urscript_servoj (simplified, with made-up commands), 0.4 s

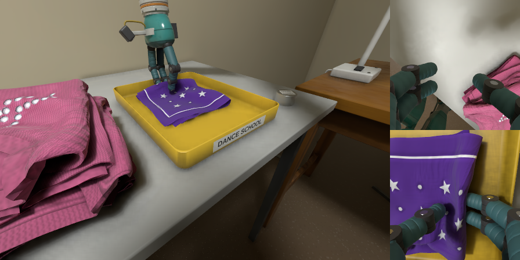R joints 100 61 -84 80 101 -83 39, 545 -247 32, -16 0 -99, 99 1 -16, 21, tips 0 -19 145, 12 18 146, -12 18 146. L joints 104 87 -60 131 -74 93 26, 386 233 207, 10 0 -100, 71 -70 7, 40, tips 0 29 146, 12 -28 147, -12 -28 147. Torso joints 423. Base. Head -37 34. Camera 172 -53 173, 66 -50 -57, -60 -80 0
right: servoj([1.7397, 1.0569, -1.4737, 1.3939, 1.7593, -1.4480, 0.6846])
right: rq_move(213)
right: set_thumb([0.000, -0.019, 0.145])
right: set_index([0.012, 0.018, 0.146])
right: set_middle([-0.012, 0.018, 0.146])
left: servoj([1.8228, 1.5219, -1.0473, 2.2861, -1.2994, 1.6185, 0.4505])
left: rq_move(174)
left: set_thumb([0.000, 0.029, 0.146])
left: set_index([0.012, -0.028, 0.147])
left: set_middle([-0.012, -0.028, 0.147])
set_torso([0.423])
set_base([0.000, 0.000, 0.0000])
set_head([-0.6483, 0.6010])

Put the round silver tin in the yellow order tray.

right: servoj([1.7418, 1.0756, -1.4698, 1.4290, 1.7376, -1.4250, 0.7052])
right: rq_move(214)
right: set_index([0.012, 0.019, 0.146])
left: rq_move(173)
left: set_index([0.012, -0.027, 0.147])
